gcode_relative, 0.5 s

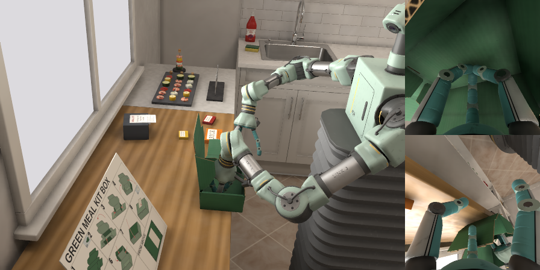R 448 -264 910, 13 42 -90, -39 85 35, 93, tips 0 -17 147, 71 41 147, -56 32 147. L 528 32 899, 14 -21 -97, 4 98 -21, 1, tips 0 8 146, 7 -2 147, -9 -5 147. Base. Camera 535 1204 1765, 4 -88 -48, -100 -8 5

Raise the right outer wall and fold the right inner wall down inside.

T1 G91 G1 X6.4 Y34.7 Z9.7 A15.7 B4.2 C-6.9 S95.6
T1 M100 (middle) -1.3 0.3 1.9
T2 G91 G1 X0.3 Y0.4 Z-0.2 A0.0 B0.0 C0.0 S15.9
